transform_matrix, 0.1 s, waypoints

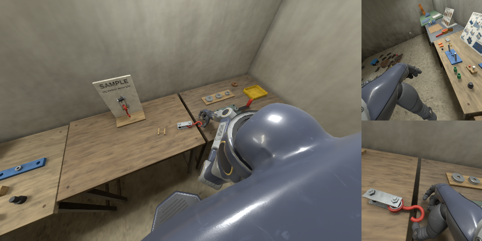R 409 -445 864, 21 37 -90, 87 -49 0, 40, tips 15 9 117, 15 85 118, 7 43 74, -10 40 66, -21 39 59. L 341 479 1231, 25 8 -97, -3 -100 -9, 96, tips 15 12 123, 21 -106 124, 4 -106 125, -13 -107 122, -28 -104 102. Base. Head -36 53. Camera 92 -43 1523, 49 -36 -80, -59 -81 0
right matrix: 0.443 0.871 0.214 0.409 0.786 -0.492 0.375 -0.445 0.431 0.002 -0.902 0.864; gripper: 0.040; thumb: 0.015 0.009 0.117; index: 0.015 0.085 0.118; middle: 0.007 0.043 0.074; ring: -0.010 0.040 0.066; little: -0.021 0.039 0.059
left matrix: 0.968 -0.026 0.249 0.341 -0.047 -0.996 0.079 0.479 0.246 -0.088 -0.965 1.231; gripper: 0.096; thumb: 0.015 0.012 0.123; index: 0.021 -0.106 0.124; middle: 0.004 -0.106 0.125; ring: -0.013 -0.107 0.122; little: -0.028 -0.104 0.102
base: 0.000 0.000 0.000
head: -0.635 0.920

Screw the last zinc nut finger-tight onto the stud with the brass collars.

right matrix: 0.427 0.881 0.205 0.413 0.796 -0.474 0.377 -0.440 0.429 0.002 -0.903 0.850; gripper: 0.041; index: 0.015 0.086 0.118; middle: 0.007 0.044 0.073; little: -0.021 0.038 0.059
left matrix: 0.967 -0.039 0.250 0.341 -0.060 -0.995 0.078 0.479 0.246 -0.091 -0.965 1.231
head: -0.630 0.920
